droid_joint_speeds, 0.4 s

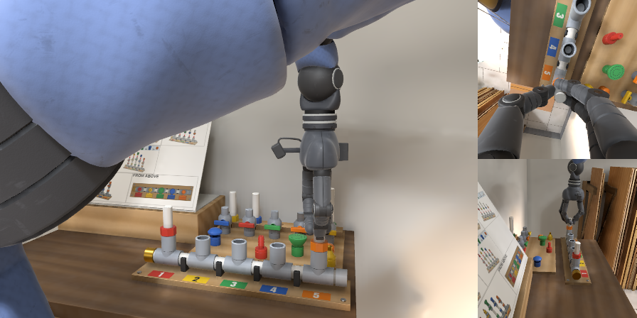R joints 130 46 -123 128 -73 19 142, 604 -259 952, 1 -1 -100, 91 42 0, 2, tips 0 -14 175, 15 3 175, -15 16 178. Torso joints 569. Camera -35 -471 1168, 85 51 -14, 51 -86 -1

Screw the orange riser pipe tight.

[0.00, 0.00, 0.00, 0.00, 0.00, 0.00, 0.00, 0.83, 0.000, -0.037, 0.002, 0.000, 0.051, 0.005, 0.000, 0.030, -0.001, 0.000]
